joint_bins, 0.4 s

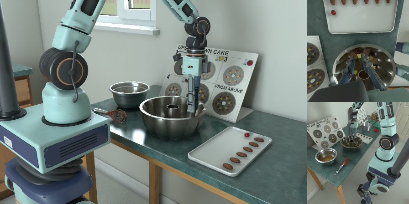R joints 13 23 -10 112 6 45 51, 443 -162 111, 0 0 -100, -97 -23 0, 26. Torso joints 380. Base. Camera -386 -697 473, 71 62 -34, 66 -75 0

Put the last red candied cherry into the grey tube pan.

150 150 129 77 128 157 127 48 129 128 128 128
